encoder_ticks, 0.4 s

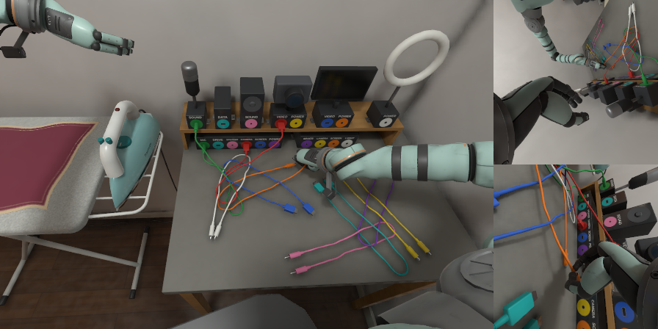R joints 38 80 -66 112 23 -38 54, 474 -353 45, 29 -31 -91, 82 57 7, 0, tips 14 29 91, 16 44 92, 5 36 56. L joints 84 32 -32 46 147 -100 -101, 637 46 380, 53 -66 -53, 78 63 0, 20, tips 13 -23 105, 18 -55 105, 4 -56 105. Torso joints 266. Base. Head -19 46. Camera 121 -27 607, 57 -22 -79, -32 -95 3
2483,2957,1293,3320,2306,1615,2658,0,14,29,91,16,44,92,5,36,56,3002,2410,1686,2574,3722,907,896,20,13,-23,105,18,-55,105,4,-56,105,266,0,0,2048,1832,2577

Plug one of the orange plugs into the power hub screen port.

2628,3101,1106,3262,2406,1948,2379,0,15,33,89,17,41,90,5,36,57,3003,2409,1686,2571,3722,905,895,20,13,-23,105,18,-56,106,4,-56,105,267,0,0,2048,1832,2577
